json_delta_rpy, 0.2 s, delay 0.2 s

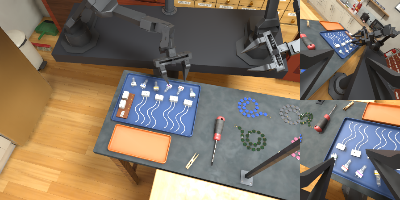R 370 87 968, 57 22 -79, 43 -90 6, 66. L 320 342 1061, 24 -90 -37, -87 -37 33, 66. Camera 893 110 1746, -47 -13 -87, -14 99 -7

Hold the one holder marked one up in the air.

{"right": {"position": {"x": -0.7, "y": 0.7, "z": -2.0}, "rotation": {"roll": 0.0, "pitch": 0.8, "yaw": -0.4}}}
